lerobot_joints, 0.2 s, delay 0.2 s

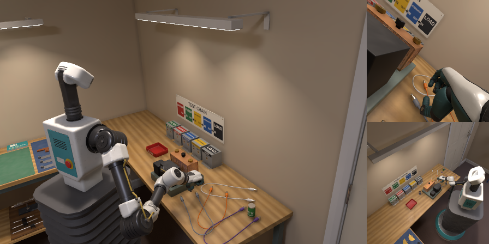R joints -30 36 126 -11 -46 52, 366 -357 65, 31 -8 -95, 92 -24 32, 13, tips 17 27 107, 18 67 108, 6 43 74, -10 40 66, -21 39 60. Torso joints 363. Base. Camera -679 -1017 997, 75 51 -41, 54 -84 -6
{"j1.pos": -30.5, "j2.pos": 36.0, "j3.pos": 126.1, "j4.pos": -10.8, "j5.pos": -46.3, "j6.pos": 52.4, "grip.pos": 14, "thumb_x.pos": 17.0, "thumb_y.pos": 27.0, "thumb_z.pos": 106.5, "index_x.pos": 17.6, "index_y.pos": 66.8, "index_z.pos": 107.6, "middle_x.pos": 6.0, "middle_y.pos": 43.4, "middle_z.pos": 74.3, "ring_x.pos": -10.1, "ring_y.pos": 40.5, "ring_z.pos": 66.2, "little_x.pos": -21.4, "little_y.pos": 39.1, "little_z.pos": 59.7, "t1.pos": 362.5, "forward.pos": 0.0, "left.pos": 0.0, "turn_left.pos": 0.0}

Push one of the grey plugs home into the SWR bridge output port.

{"j1.pos": -27.2, "j2.pos": 34.0, "j3.pos": 125.1, "j4.pos": -4.9, "j5.pos": -54.4, "j6.pos": 62.6, "grip.pos": 13, "thumb_x.pos": 16.8, "thumb_y.pos": 27.1, "thumb_z.pos": 106.3, "index_x.pos": 17.6, "index_y.pos": 66.9, "index_z.pos": 107.5, "middle_x.pos": 6.5, "middle_y.pos": 43.4, "middle_z.pos": 74.2, "ring_x.pos": -10.1, "ring_y.pos": 40.5, "ring_z.pos": 66.2, "little_x.pos": -21.1, "little_y.pos": 39.1, "little_z.pos": 59.1, "t1.pos": 362.5, "forward.pos": -0.1, "left.pos": -0.1, "turn_left.pos": 0.0}
